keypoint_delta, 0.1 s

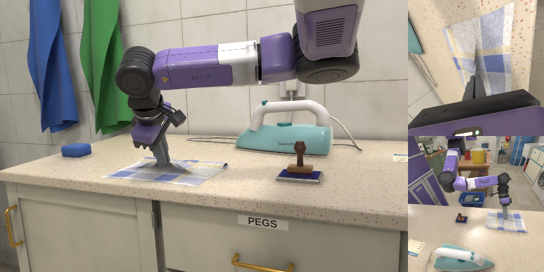R -112 207 828, 6 82 57, -37 55 -75, 2. Camera 239, -1 18 98, 100 6 0

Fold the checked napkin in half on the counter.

R489496476491513484493506489
